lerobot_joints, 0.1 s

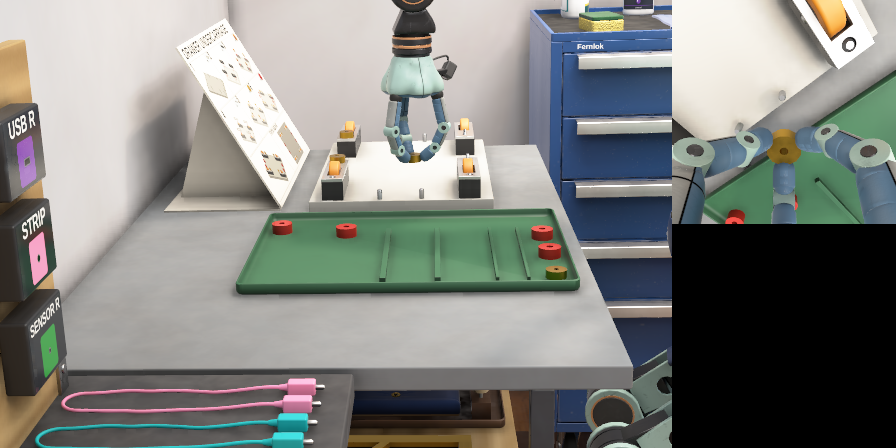R joints -10 16 107 -2 45 -106, 437 80 857, 1 1 -100, -47 88 0, 21, tips 0 -19 146, 16 9 146, -16 9 146. Torso joints 159. Base. Camera 217 1754 1238, 19 -94 -28, -98 -19 -4
{"j1.pos": -10.0, "j2.pos": 15.8, "j3.pos": 107.3, "j4.pos": -2.3, "j5.pos": 45.1, "j6.pos": -106.4, "grip.pos": 15, "thumb_x.pos": 0.0, "thumb_y.pos": -18.6, "thumb_z.pos": 146.0, "index_x.pos": 16.2, "index_y.pos": 9.2, "index_z.pos": 146.0, "middle_x.pos": -16.0, "middle_y.pos": 9.2, "middle_z.pos": 145.6, "t1.pos": 159.4, "forward.pos": 0.0, "left.pos": 0.0, "turn_left.pos": 0.0}

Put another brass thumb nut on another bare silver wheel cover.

{"j1.pos": -1.7, "j2.pos": 13.9, "j3.pos": 110.4, "j4.pos": -0.6, "j5.pos": 44.3, "j6.pos": -117.6, "grip.pos": 4, "thumb_x.pos": 0.0, "thumb_y.pos": -9.1, "thumb_z.pos": 142.1, "index_x.pos": 4.1, "index_y.pos": 1.2, "index_z.pos": 140.0, "middle_x.pos": -4.9, "middle_y.pos": 3.2, "middle_z.pos": 140.7, "t1.pos": 159.4, "forward.pos": 0.0, "left.pos": -0.2, "turn_left.pos": 0.0}
